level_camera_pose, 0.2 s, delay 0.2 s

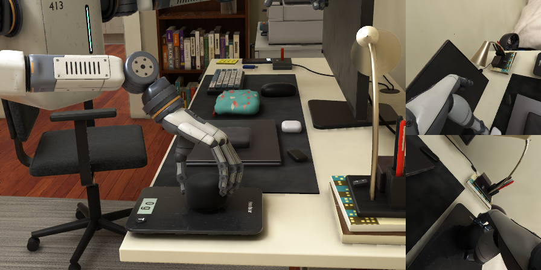R -6 387 883, 0 98 -20, 99 -2 -11, 57, tips 16 11 125, 21 81 126, 4 85 126, -13 76 122, -27 78 110. L 182 119 1203, 0 100 0, -78 0 63, 96, tips 15 12 123, 21 -106 124, 4 -106 125, -13 -107 122, -28 -104 102. Camera 439, -1 32 95, 100 3 0
R498597471500598480599498489057t500500500i500500500m500500500r500500500l500500500 L546530551500600500422500563096t500500500i500500500m500500500r500500500l500500500

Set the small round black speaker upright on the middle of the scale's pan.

R498597471500598480599498489042t501529494i500484498m501487498r500497499l500501500
